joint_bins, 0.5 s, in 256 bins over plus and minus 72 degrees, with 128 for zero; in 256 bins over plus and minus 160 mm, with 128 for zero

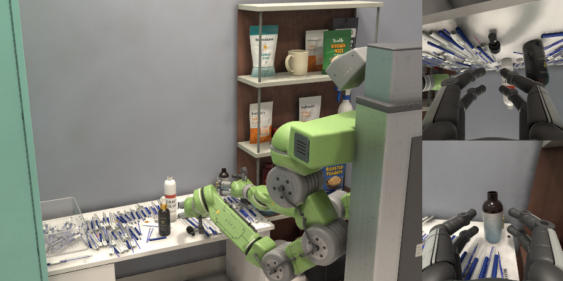R joints -22 33 19 36 92 16 -9, 834 46 62, 99 14 -8, 14 -99 0, 56, tips 18 -36 146, 18 36 146, -18 36 146, -18 -36 146. L joints 24 -38 75 81 52 -79 -104, 577 296 85, 84 -12 -53, 18 98 6, 25, tips 18 20 147, 18 -20 146, -18 -20 147, -18 21 147. Torso joints 171. Camera -1031 901 867, 88 -37 -29, -39 -92 -1

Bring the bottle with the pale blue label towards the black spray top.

129 144 107 129 114 127 142 114 128 128 128 128 128 128 128 128 128 128 128 128 128 128 128 128 128 128 128 50 128 128 128 128 128 128 128 128 128 128 128 128 128
